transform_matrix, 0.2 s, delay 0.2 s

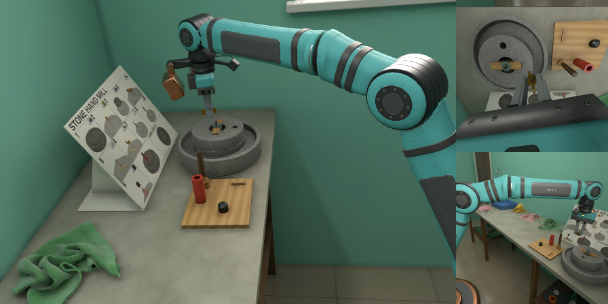R 848 -269 189, 0 1 -100, -46 89 1, 18. Camera 305 755 736, 38 -77 -51, -92 -38 -10
matrix: -0.886 -0.463 -0.004 0.848 -0.463 0.886 0.005 -0.269 0.001 0.006 -1.000 0.189; gripper: 0.018

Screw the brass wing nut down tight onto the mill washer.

matrix: -0.886 -0.463 -0.003 0.866 -0.463 0.886 -0.002 -0.342 0.003 0.000 -1.000 0.143; gripper: 0.000
